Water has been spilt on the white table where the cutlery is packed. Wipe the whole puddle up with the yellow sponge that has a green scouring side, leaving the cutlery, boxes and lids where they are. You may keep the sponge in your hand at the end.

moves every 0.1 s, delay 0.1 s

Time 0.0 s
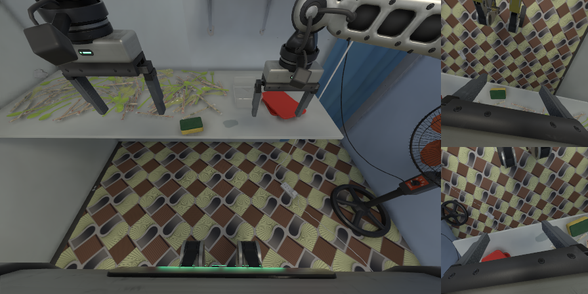C552 R539567331500600500400500499110e600516293 L455549310500600500400500499110e392506278

hold
L499504505501503499500
L499510513503508498500
L498516522505513496500
L498520529507516495500
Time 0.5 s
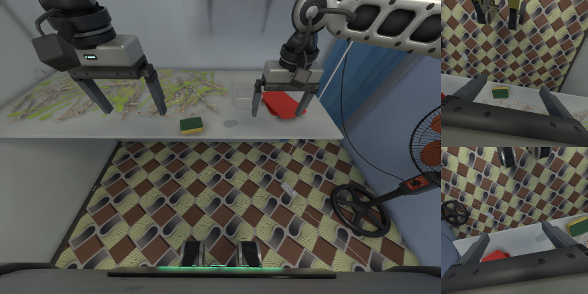C552 R539567331500600500400500499110e600516293 L455552313502600503400502507110e391507278

L498523532508518494500
L498524532508519494500
L499524532508519494500
L499524532509519493500
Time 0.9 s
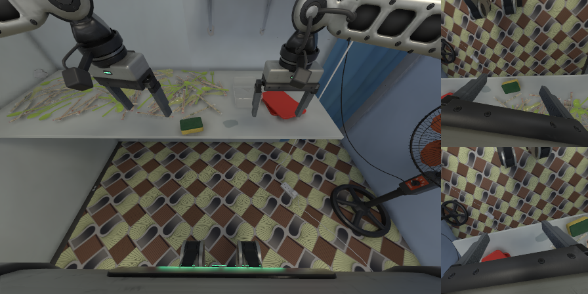C552 R539567331500600500400500499110e600516293 L454562327513599512406508534110e389515278

L499524532509519493500e498513500
L499524531508519494500
L501525530508520494500
L501525530509520494500
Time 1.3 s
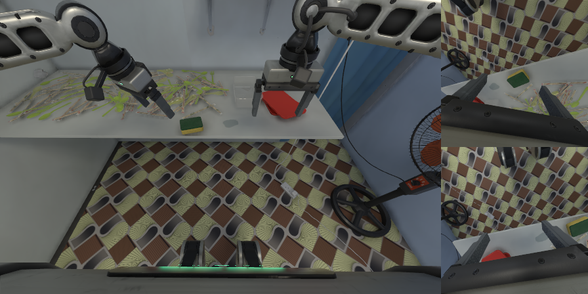C552 R539567331500600500400500499110e600516293 L454572340526595518421511560110e389521279

L501525530509519494500
L502525529508519494500
L504526528508519494500
L504527527508519494500
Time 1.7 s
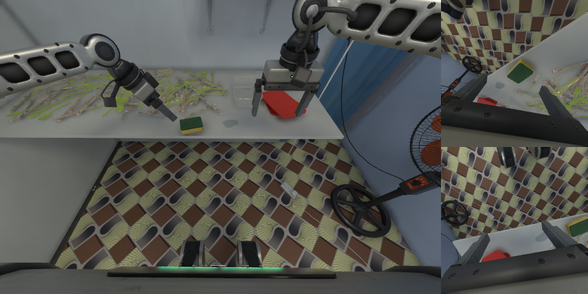C552 R539567331500600500400500499110e600516293 L454583353540590519442509581110e391529282

L505526524508518494500
L507524521508517495500
L508521515507514496500
L509517509505511497500
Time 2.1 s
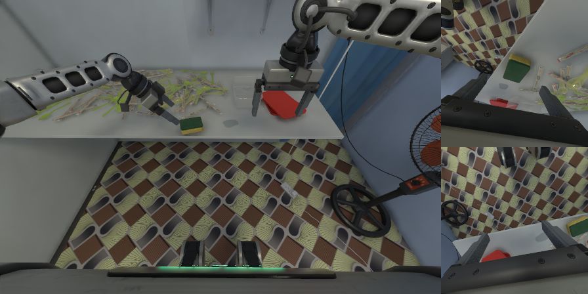C552 R539567331500600500400500499110e600516293 L457594363552584517465503594110e398538288

L506511505503507498500
hold
hold
L501502500
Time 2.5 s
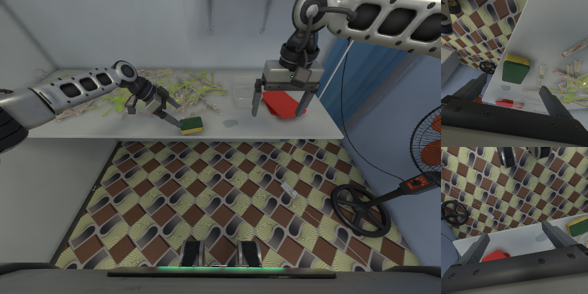C552 R539567331500600500400500499110e600516293 L459598365555582515473500596110e401542290

L508510502500500500500e505500502
L515519503
L520525504
L520529504
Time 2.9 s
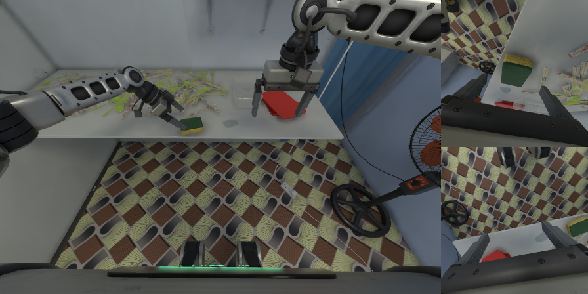C552 R539567331500600500400500499110e600516293 L463603366555582515473500596110e404543292

L517523504
L511516503
L505508502501500500500
hold
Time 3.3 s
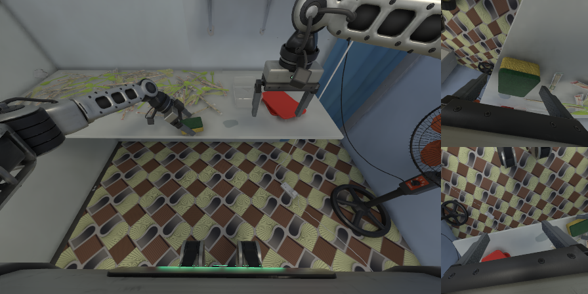C552 R539567331500600500400500499110e600516293 L469612367555582515473500596110e411549295

hold
L500500499500500500460
L500500500500500500460
L500500500500500500460
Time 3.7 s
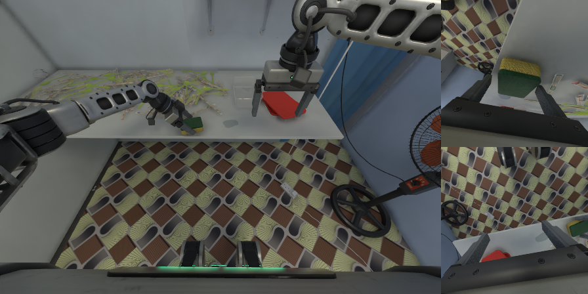C552 R539567331500600500400500499110e600516293 L469612367555582516474500596077e411549295

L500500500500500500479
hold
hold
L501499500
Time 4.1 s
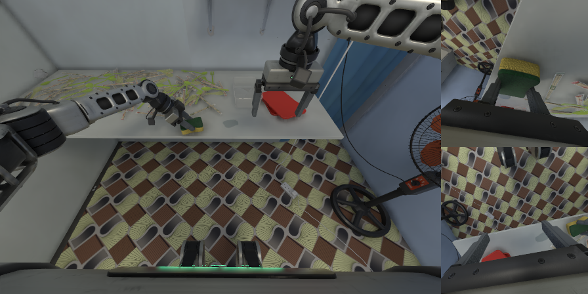C552 R539567331500600500400500499110e600516293 L469612367555582516474499596050e411549295

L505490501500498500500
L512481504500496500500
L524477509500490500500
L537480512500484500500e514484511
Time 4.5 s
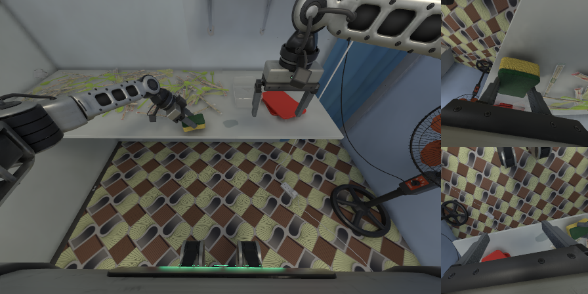C552 R539567331500600500400500499110e600516293 L473607369554582518469500595056e411547295

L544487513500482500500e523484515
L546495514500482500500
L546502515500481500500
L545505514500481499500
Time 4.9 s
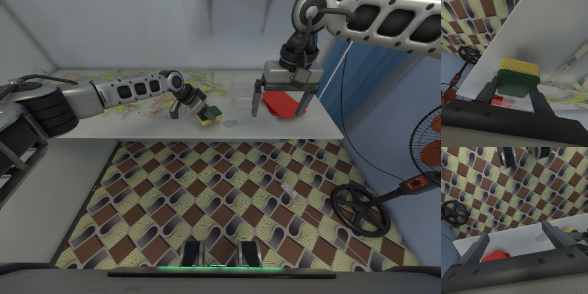C552 R539567331500600500400500499110e600516293 L491603375548582532446499584063e420542301

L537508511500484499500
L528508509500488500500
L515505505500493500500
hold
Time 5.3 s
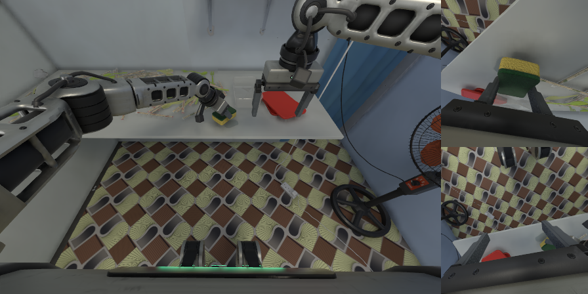C552 R539567331500600500400500499110e600516293 L506606379541582541429500571050e436542305

L499500501
hold
hold
L501510500
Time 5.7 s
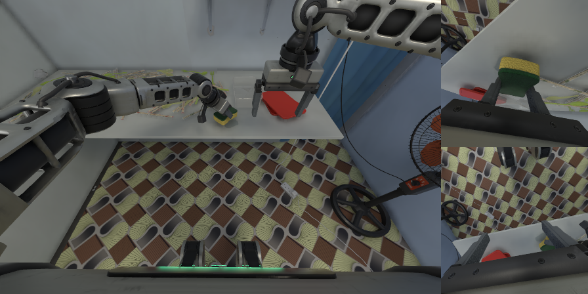C552 R539567331500600500400500499110e600516293 L506606380540582541429500570050e437542305

L502519500
L504521500
L507515502
L511509504
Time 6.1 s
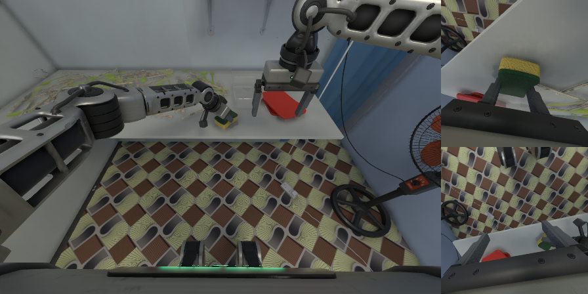C552 R539567331500600500400500499110e600516293 L507613380540582541429500570050e440546304

L515506503
L517504499e519499501
L518503493
L515503487
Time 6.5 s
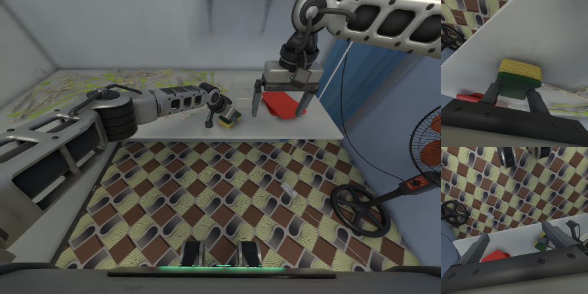C552 R539567331500600500400500499110e600517293 L514614381540581542428499570050e448547305

L511503483
L504503482
L498503482
L490504486
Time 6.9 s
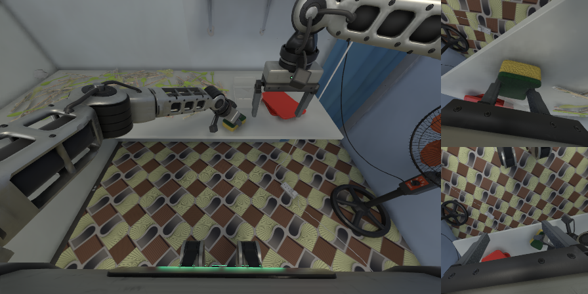C552 R539567331500600500400500499110e600517293 L516614375540581542429499570050e445545305

L485503491
L482503498
L481502504
L481493506499499501500
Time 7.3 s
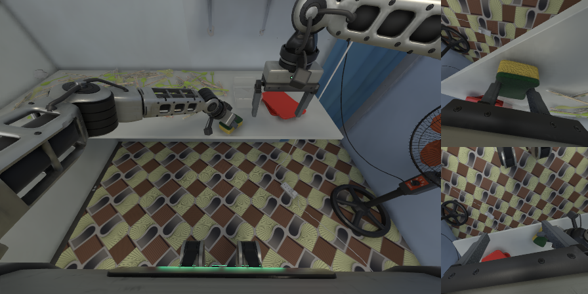C552 R539567331500600500400500499110e600517293 L511614373541581542429500570050e438544305

L480481506499497501500
L472471506499494500500e478478501
L462468506500492500500
L452472505500490500500
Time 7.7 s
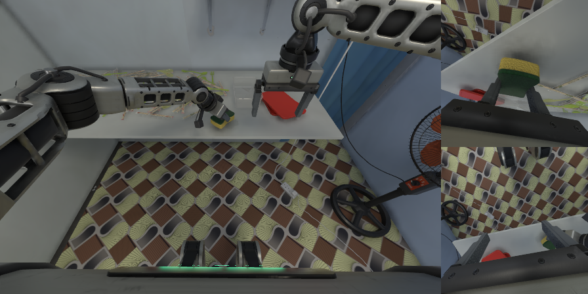C552 R539567331500600500400500499110e600517293 L500605375538582543425500566050e431539304

L450479504500490500500
L455487502500492500500
L465493501500494500500e477492491
L480497501
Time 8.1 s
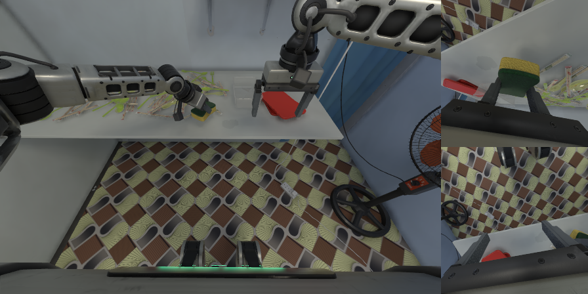C552 R539567331500600500400500499110e600516293 L481597376532582548417500555050e416532300

hold
hold
hold
hold
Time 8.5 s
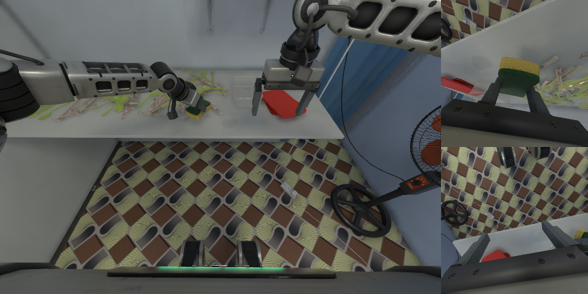C552 R539566331500600500400500499110e600516293 L477596376531582549416500554050e413530299

L500500500499499500500
hold
L500500500500500500500
hold
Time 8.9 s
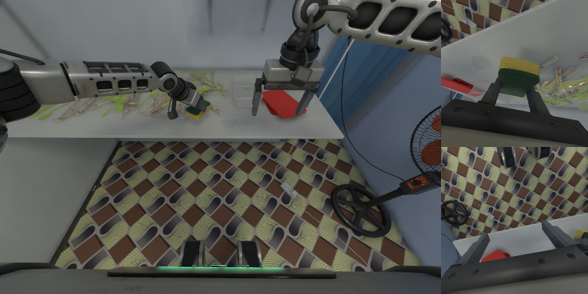C552 R539566331500600500400500499110e600516293 L477596376531582548415501553050e413530299

hold
hold
hold
hold
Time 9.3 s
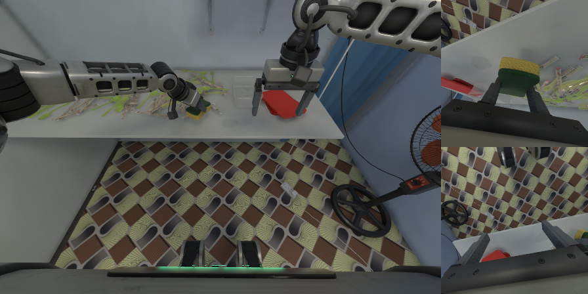C552 R539566331500600500400500499110e600516293 L477596376531582548416500554050e413530299

hold
hold
hold
hold
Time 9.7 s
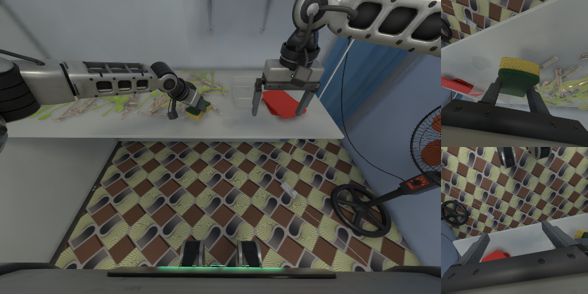C552 R539566331500600500400500499110e600516293 L477596376531582548416500554050e413530299

done
